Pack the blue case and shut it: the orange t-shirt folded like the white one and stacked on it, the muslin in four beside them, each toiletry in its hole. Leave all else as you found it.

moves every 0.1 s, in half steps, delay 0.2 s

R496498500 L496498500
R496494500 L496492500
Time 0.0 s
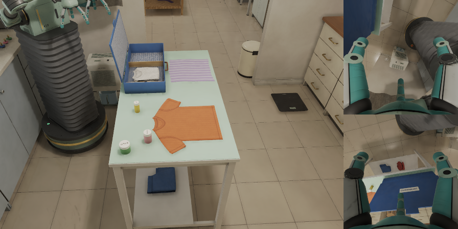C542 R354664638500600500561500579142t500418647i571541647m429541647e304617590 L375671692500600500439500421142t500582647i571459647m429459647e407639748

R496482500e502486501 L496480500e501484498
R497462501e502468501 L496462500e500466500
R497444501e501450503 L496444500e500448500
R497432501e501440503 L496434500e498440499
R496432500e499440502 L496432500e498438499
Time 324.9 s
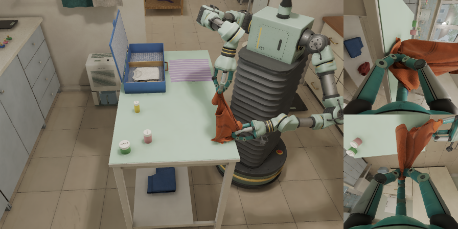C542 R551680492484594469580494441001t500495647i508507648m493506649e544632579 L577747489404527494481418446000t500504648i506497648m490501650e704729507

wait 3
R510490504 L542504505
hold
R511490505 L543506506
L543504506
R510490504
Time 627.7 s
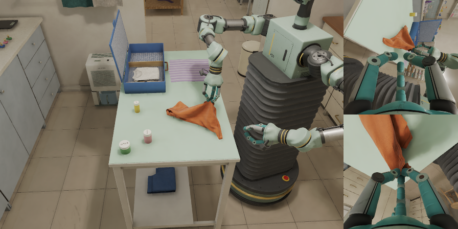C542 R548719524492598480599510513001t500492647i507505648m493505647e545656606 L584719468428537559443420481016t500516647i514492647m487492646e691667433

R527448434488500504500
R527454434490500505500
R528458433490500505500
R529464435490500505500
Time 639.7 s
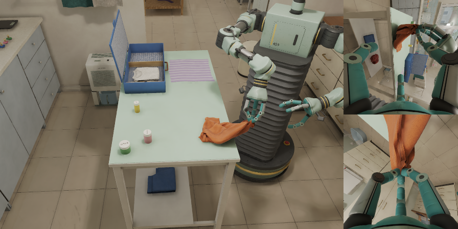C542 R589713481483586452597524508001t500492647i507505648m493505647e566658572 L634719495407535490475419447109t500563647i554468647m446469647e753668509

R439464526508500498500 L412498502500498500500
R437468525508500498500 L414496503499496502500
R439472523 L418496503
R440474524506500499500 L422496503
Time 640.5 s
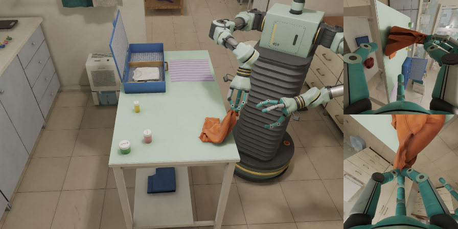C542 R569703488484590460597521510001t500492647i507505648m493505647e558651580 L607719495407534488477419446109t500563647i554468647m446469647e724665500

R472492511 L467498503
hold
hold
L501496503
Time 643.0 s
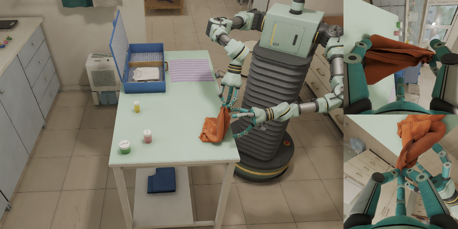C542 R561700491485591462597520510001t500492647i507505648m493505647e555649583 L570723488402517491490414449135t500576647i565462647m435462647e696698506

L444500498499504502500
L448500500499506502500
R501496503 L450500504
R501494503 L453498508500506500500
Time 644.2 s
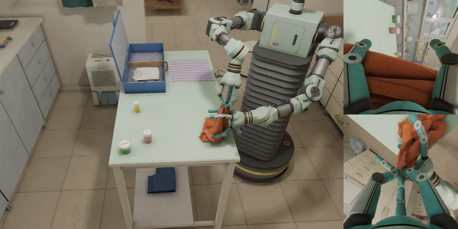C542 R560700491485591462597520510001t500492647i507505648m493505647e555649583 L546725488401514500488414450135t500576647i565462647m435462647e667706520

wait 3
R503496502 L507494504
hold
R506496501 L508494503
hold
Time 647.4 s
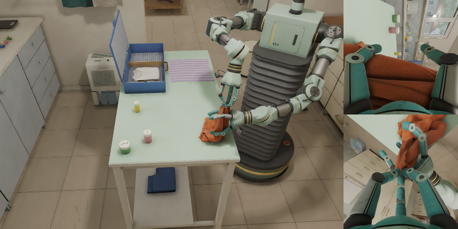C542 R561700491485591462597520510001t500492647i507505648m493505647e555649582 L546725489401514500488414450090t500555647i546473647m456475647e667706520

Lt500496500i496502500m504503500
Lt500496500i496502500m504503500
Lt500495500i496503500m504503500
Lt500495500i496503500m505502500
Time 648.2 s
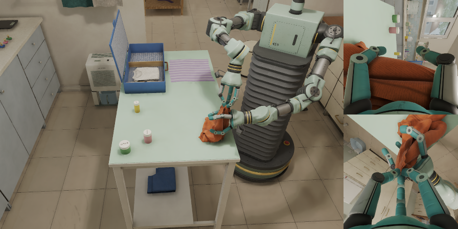C542 R561700491485591462597520510001t500492647i507505648m493505647e555649582 L546725489401514500488414450070t500546647i538479647m466480647e667706520

Lt500494500i495503500m505503500
Lt500494500i495503500m505503500
Lt500494500i495503500m505503500
Lt500494500i495503500m505503500
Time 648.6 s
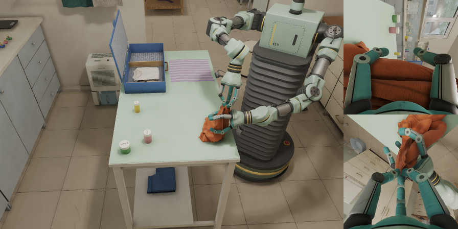C542 R561700491485591462597520510001t500492647i507505648m493505647e555649582 L546725489401514500488414450057t500539647i532482647m472483647e667706520

Lt500494500i495503500m505503500
Lt500494500i495503500m505503500
Lt500494500i495503500m505503500
Lt500494500i495503500m505503500
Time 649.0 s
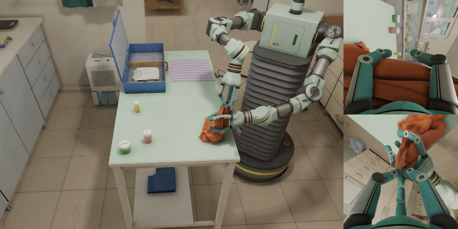C542 R561700491485591462597520510001t500492647i507505648m493505647e555649582 L546725489401514500488414450042t500531647i526485647m478487647e667706520

Lt500494500i495503500m505503500
Lt500494500i495503500m505503500
Lt500494500i495503500m505503500
Lt500494500i495503500m505503500
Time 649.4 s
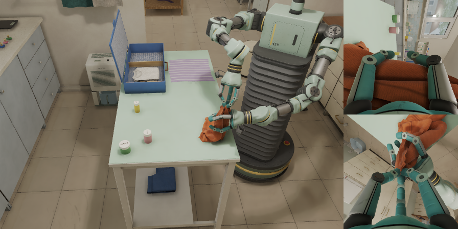C542 R561700491485591462597520510001t500492647i507505648m493505647e555649582 L546725489401514500488414450029t500524647i520488647m483490647e667706520

Lt500494500i495503500m505503500
Lt500494499i494503499m505503499
Lt500494499i494503499m505503499
Lt500495500i495503500m505503500
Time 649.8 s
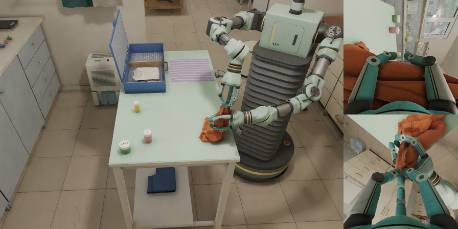C542 R561700491485591462597520510001t500492647i507505648m493505647e555649582 L546725489401514500488414450015t500516647i515492647m489493647e667706520

Lt500496500i496503500m504503500
Lt500496500i496503500m504503500
Lt500495500i495503499m505503499
Lt500495500i494503499m506503499
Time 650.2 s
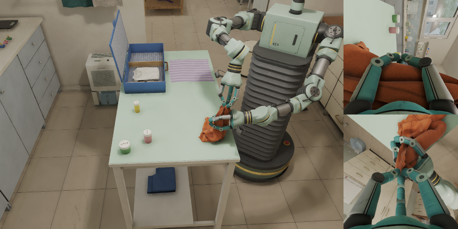C542 R561700491485591462597520510001t500492647i507505648m493505647e555649582 L546725489401514500488414450002t500510647i509495647m494496647e667706520

Lt500494499i494503499
L504494505t500492499i493504499
L503494507t500493497i492504496m509506495
Lt500480488i476514482m525515481
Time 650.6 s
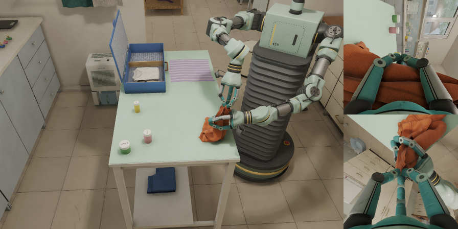C542 R561700491485591462597520510001t500492647i507505648m493505647e555649582 L546725489401514500488414450000t500508648i508496649m495496649e667706520

Lt500470478i464521466m537522465
L501496506t500466474i460523459m540524457
hold
hold
L503496507
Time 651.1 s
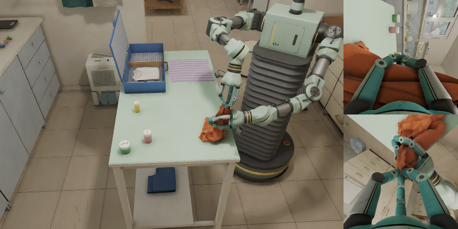C542 R561700491485591462597520510001t500492647i507505648m493505647e555649582 L546725489401514500488414450000t500505647i506497648m496496649e668706520

hold
hold
hold
hold
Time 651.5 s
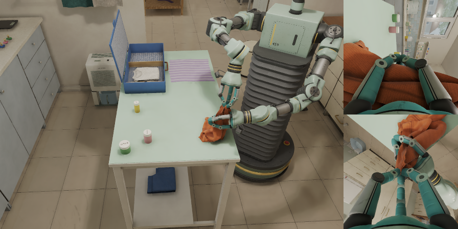C542 R561700491485591462597520510001t500492647i507505648m493505647e555649582 L546725489401514500488414450000t500505647i506497648m496496649e667706520

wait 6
R497498501503500499500 L505498503
R492498497 L509500501500498500500
R492496495504500498500 L514502500
R492496495503500499500 L517504499499496497500
R494496494506500499500 L519504500499496497500
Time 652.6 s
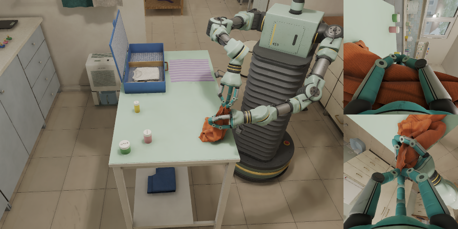C542 R560700490485592463597520510001t500492647i507505648m493505647e555649582 L546725489401514500488414450000t500505647i506497648m496496649e668707520

R494496494506500499500 L521504501499494497500
R497496493506500499500 L523504500499494497500
R500496496506500499500 L526504500
R506498499 L529502502500496496500
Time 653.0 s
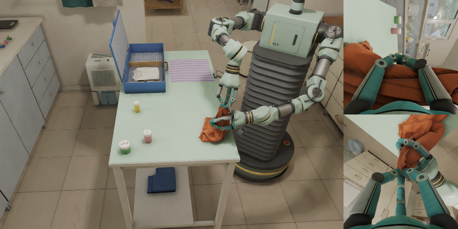C542 R558700489486593465598518511001t500492647i507505648m493505647e558649580 L548726489401516497488414450000t500505647i506497648m496496649e671707519

R508500503503500499500 L533502504500496496500
R518502504 L536500506501496494500
R532504506 L542500508501496494500
R545508507 L547500508500498493500
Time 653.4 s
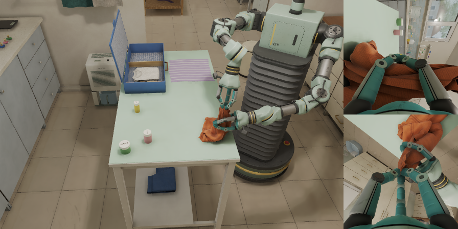C542 R559700488487594468598517511001t500492647i507505648m493505647e560648578 L552728488402518495487415449000t500505647i506497648m496496649e676706516

R552510507 L550500507500498493500
R556514509 L550500507500498493500
R554516508 L549500509501496494500
R549518509 L546504510501496494500
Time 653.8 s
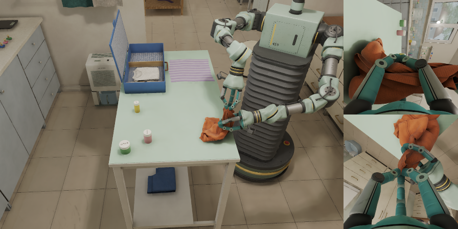C542 R564701489487594468598517511001t500492647i507505648m493505647e560649578 L559729489403521493485415449000t500505647i506497648m496496649e684700510

R544518509 L541508509501498494500
R540520508 L538512507500498493500
R535522508 L535516508500500493500
R532524508 L534520510500498493500
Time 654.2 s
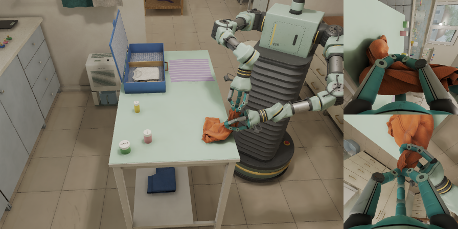C542 R572704489487594468598517511001t500492647i507505648m493505647e561650577 L566730489404525491483416448000t500505647i506497648m496496649e690693505

R531526507 L531522510500498493500
R528528508 L528524508500498493500
R525526506 L525524506
R522526507 L520524505500500496500
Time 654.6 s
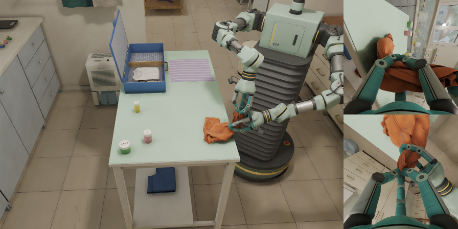C542 R578709490487594468598517511001t500492647i507505648m493505647e562652576 L572734490405528490481417448000t500505647i506497648m496496649e693689504

R518526504 L519524507500500496500
R516526505 L516524508
R514526504 L515524507500500496500
R513524506 L513522506
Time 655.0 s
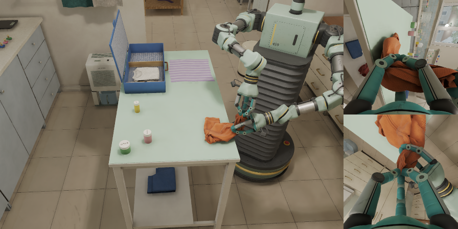C542 R582713491487594468598517511001t500492647i507505648m493505647e562655575 L575738490405531490479418448000t500505647i506497648m496496649e695690503

R511524505 L511520505
R508522505 L510520504499500497500
R507520504 L508520503
R505518503 L506516501
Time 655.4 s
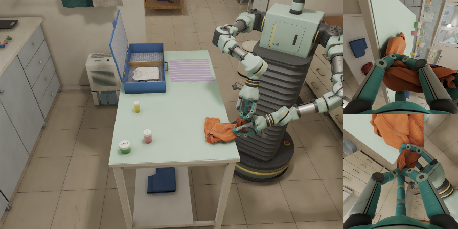C542 R584718491487594468598517512001t500492647i507505648m493505647e563657574 L577743491406533490477418447000t500505647i506497648m496496649e696693504

R505516503 L504514505501500498500
L504510505
R502504504
hold
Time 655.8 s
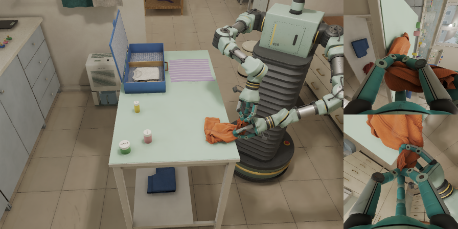C542 R585722491487594468598517511001t500492647i507505648m493505647e563660574 L579746490406534490476418447000t500505647i506497648m496496649e697696505

hold
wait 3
R498498503 L500496504
hold
hold
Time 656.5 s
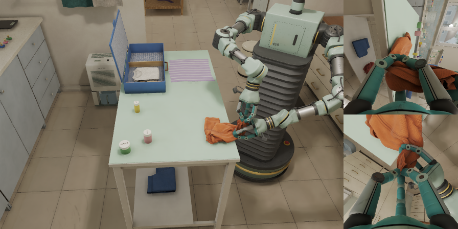C542 R585722491487594468598517511001t500492647i507505648m493505647e563660574 L579747491407534490476419447000t500505647i506497648m496496649e697696505

L500496504
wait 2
R501492503
R501488503
hold
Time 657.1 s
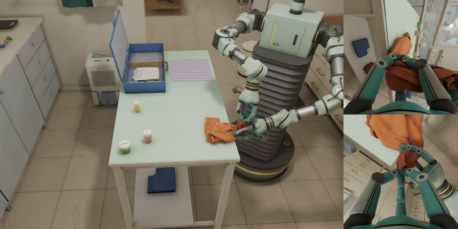C542 R585723491487594468598517511001t500492647i507505648m493505647e563660574 L578747491407534490476419447000t500505647i506497648m496496649e697696505

hold
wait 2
R501492503
R501490503
R500490504
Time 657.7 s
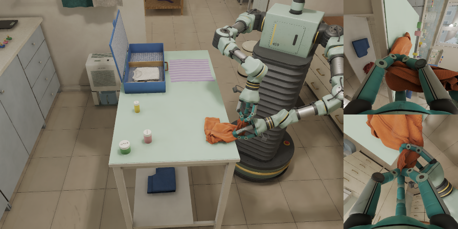C542 R585722491487594468598517511001t500492647i507505648m493505647e563660574 L578747491407534490476419447000t500505647i506497648m496496649e697696505

R500492504
hold
hold
hold
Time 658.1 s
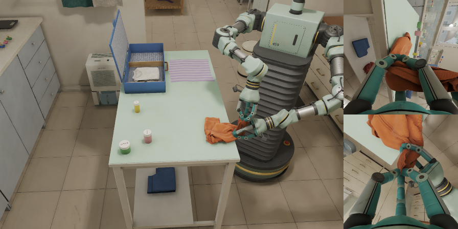C542 R585721491487594468598517512001t500492647i507505648m493505647e563659574 L578747491407534490476419447000t500505647i506497648m496496649e697696505

R501492503
R501488503
hold
hold
hold
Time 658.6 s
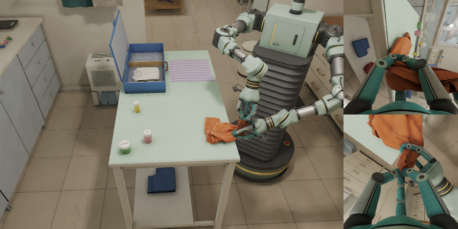C542 R584720491487594468598517511001t500492647i507505648m493505647e563659574 L578747491407534490476419447000t500505647i506497648m496496649e697696505

hold
R501492503
R501488503
hold
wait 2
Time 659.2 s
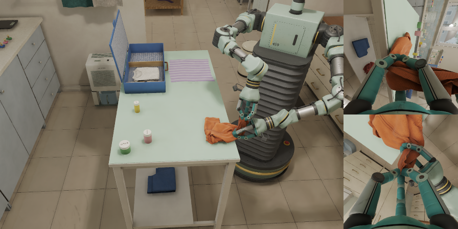C542 R585719491487594468598517511001t500492647i507505648m493505647e563658574 L578747491407534490476419447000t500505647i506497648m496496649e697696505

hold
R501492503
R501488503
hold
R501490503
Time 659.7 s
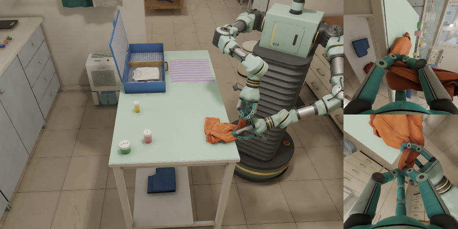C542 R585719491487594468598517511001t500492647i507505648m493505647e563658574 L578747491407534490476419447000t500505647i506497648m496496649e697696505

hold
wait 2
R501490503
R501488503
R501488503
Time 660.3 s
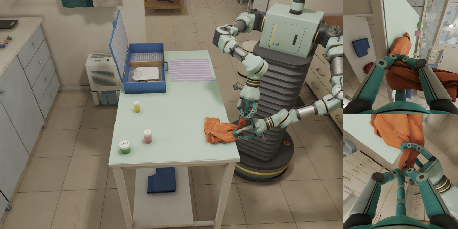C542 R585718491487594468598517511001t500492647i507505648m493505647e563657574 L578747490407534490476419447000t500505647i506497648m496496649e697696505

hold
hold
hold
R500490504
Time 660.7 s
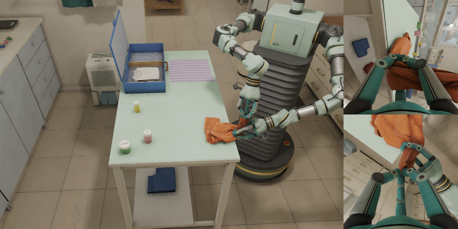C542 R585717491487594468598517511001t500492647i507505648m493505647e563657574 L578747490407534490476419447000t500505647i506497648m496496649e697696505

R500486504
hold
hold
R501492503
hold
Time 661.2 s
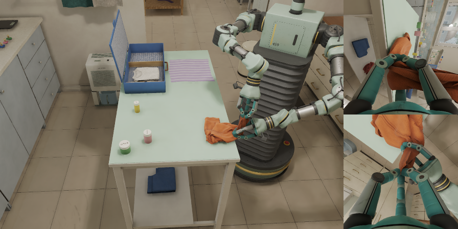C542 R584716491487594468598517512001t500492647i507505648m493505647e563656574 L578747490407534490476419447000t500505647i505497648m496497649e697696505

hold
R501490503
R501486503
hold
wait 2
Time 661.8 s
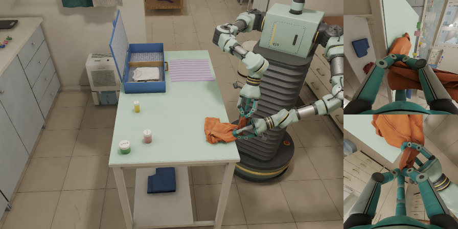C542 R584715491487594468598517512001t500492647i507505648m493505647e563656574 L578747490407534490476419447000t500505648i505497648m496497649e697696505

hold
R502490504 L506500506
R502488504 L510500506
hold
L507502507
hold
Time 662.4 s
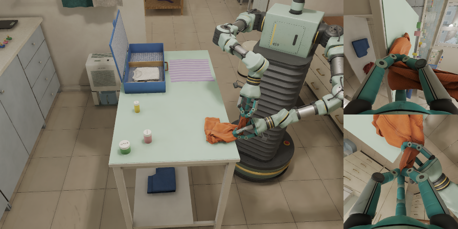C542 R584715491487594468598517511001t500492647i507505648m493505647e563655574 L579746490407534490476419447000t500505648i505497648m495497649e697696505

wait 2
R501490503 L507502507
R501488503 L512502507
R501486503
hold
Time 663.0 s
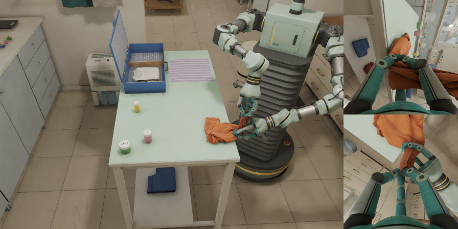C542 R585714491487594468598517512001t500492647i507505648m493505647e563655574 L579746490407534490476419447000t500505648i505497648m495497649e698695505

R502490504
hold
hold
hold
hold
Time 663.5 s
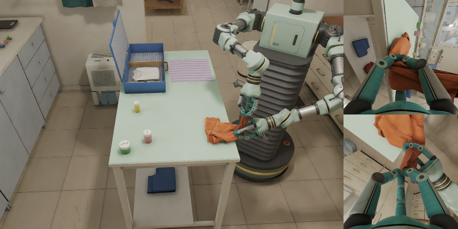C542 R585714491487594468598517511000t500492647i507505648m493505647e563655574 L580746490406534490476419447000t500505648i505497648m495497649e698695505

R501490503 L509504508
R501486503 L512504507
L512504507
hold
R503490502
hold
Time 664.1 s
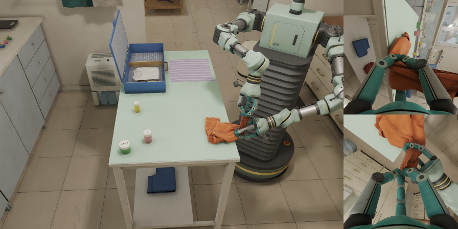C542 R585713491487594468598517512000t500492647i507505648m493505647e563654574 L581746491406534490476419447000t500505648i505497648m495497649e699695504

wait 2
R501490503 L510502506
R502488504 L515502507
R502486504
R502488504 L512504507
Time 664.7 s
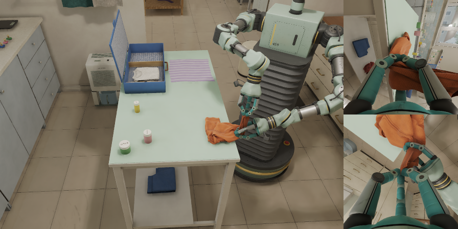C542 R585713491487594468598517512000t500492647i507505648m493505647e563654574 L581746491406534490476419447000t500505648i505497648m495497649e699695504

hold
hold
hold
hold
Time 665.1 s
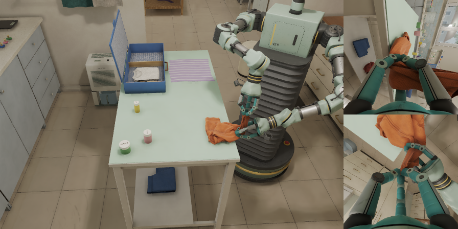C542 R585712491487594468598517512000t500492647i507505648m493504647e563654574 L582746491406534490476418447000t500505648i505497648m495497649e700695504

hold
hold
R502490504 L512504507
R502488504 L515504507
R502486504 L515504507
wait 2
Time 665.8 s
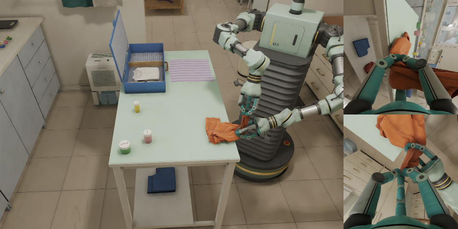C542 R585712491487594468598517512000t500492647i507505648m493504647e563653574 L582746491406534490476418447000t500505648i505497648m495497649e700695504

hold
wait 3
R502490504 L512504507
R504486505 L516504508
hold
